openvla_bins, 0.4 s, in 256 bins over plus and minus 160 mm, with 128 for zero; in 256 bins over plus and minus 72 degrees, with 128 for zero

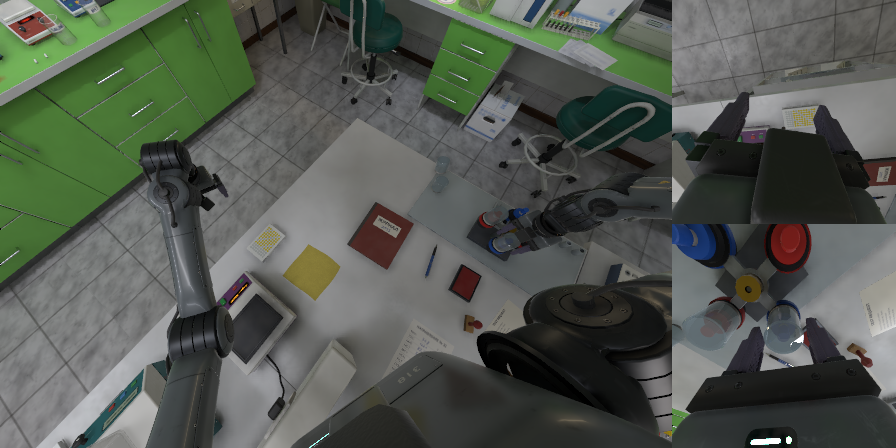R 540 53 695, 0 37 93, 35 87 -34, 60. L -379 -72 656, -16 29 94, 84 -46 29, 94. Camera 814, 0 -36 -93

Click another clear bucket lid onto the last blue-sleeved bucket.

128 123 117 128 128 128 164 128 128 128 128 128 128 255
